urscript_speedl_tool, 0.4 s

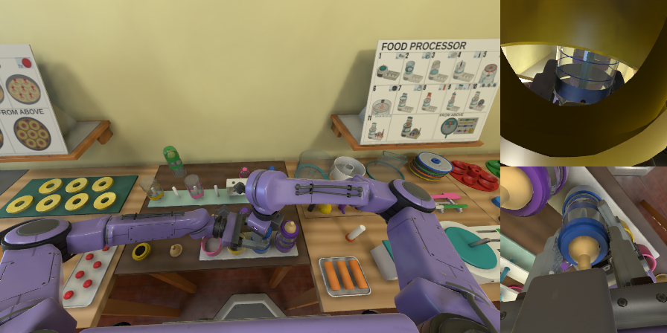R 37 495 201, 0 100 1, -52 1 -85, 55. L 40 545 201, 98 14 -13, 13 0 99, 57. Base. Camera 642, 0 74 68, 100 0 0

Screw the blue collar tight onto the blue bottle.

speedl(in_tool([0.000, 0.000, 0.001, 0.00, 0.00, 2.11]), a=5) # right
rq_move(133) # right
speedl(in_tool([0.000, 0.000, 0.000, 0.00, 0.00, 0.00]), a=5) # left
rq_move(116) # left
set_base([0.000, 0.000, 0.000])
